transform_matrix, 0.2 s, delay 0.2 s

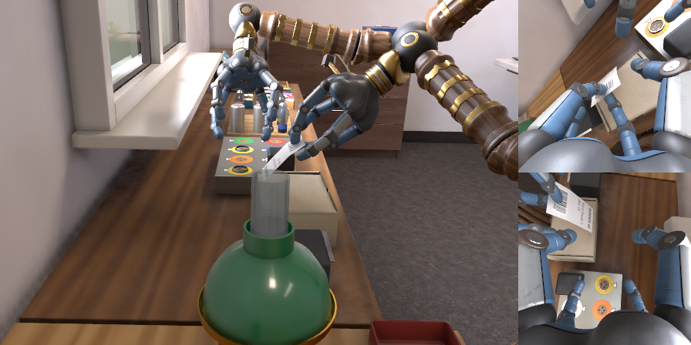R 718 -110 187, -21 61 -76, 88 -22 -42, 135, tips 0 -78 179, 77 0 179, 0 76 179, -77 0 179. L 567 -21 190, 72 27 -64, 35 -94 -1, 129, tips 0 74 179, 8 0 177, 0 -75 179, -8 -1 178. Base. Camera 367 916 494, 27 -89 -37, -95 -30 2
right matrix: 0.427 0.880 -0.206 0.718 0.758 -0.224 0.613 -0.110 0.493 -0.418 -0.763 0.187; gripper: 0.135; thumb: 0.000 -0.078 0.179; index: 0.077 0.000 0.179; middle: 0.000 0.076 0.179; ring: -0.077 0.000 0.179
left matrix: 0.605 0.347 0.717 0.567 0.218 -0.938 0.269 -0.021 0.766 -0.006 -0.643 0.190; gripper: 0.129; thumb: 0.000 0.074 0.179; index: 0.008 0.000 0.177; middle: 0.000 -0.075 0.179; ring: -0.008 -0.001 0.178
base: 0.000 0.000 0.000

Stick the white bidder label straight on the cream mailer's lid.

right matrix: 0.427 0.880 -0.207 0.718 0.758 -0.224 0.613 -0.110 0.493 -0.418 -0.763 0.187; middle: 0.000 0.077 0.179; ring: -0.078 -0.001 0.179
left matrix: 0.634 0.347 0.691 0.561 0.231 -0.938 0.259 -0.023 0.738 -0.005 -0.675 0.158; index: 0.002 0.000 0.174; middle: 0.000 -0.074 0.179; ring: 0.004 -0.001 0.170
